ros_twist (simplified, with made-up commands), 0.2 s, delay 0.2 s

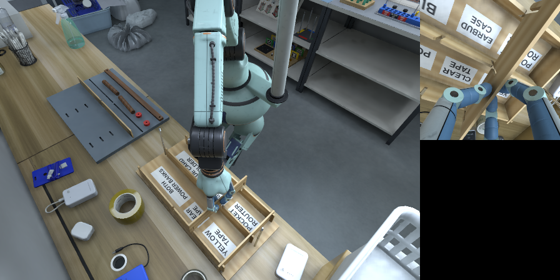R 373 385 115, 1 15 -99, -1 99 15, 9, tips 0 -5 145, 13 10 146, -13 10 147. Base. Camera 604 620 810, -41 -47 -78, -75 66 0

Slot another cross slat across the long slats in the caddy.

twist: {linear: {x: 0.001, y: 0.000, z: -0.032}, angular: {x: 0.00, y: 0.00, z: 0.00}}
gripper: {position: 0.000}
thumb: {thumb_x: 0.000, thumb_y: 0.000, thumb_z: 0.000}
index: {index_x: 0.000, index_y: 0.000, index_z: 0.000}
middle: {middle_x: 0.000, middle_y: 0.000, middle_z: 0.000}
cmd_vel: {linear: {x: 0.000, y: 0.000}, angular: {z: 0.00}}
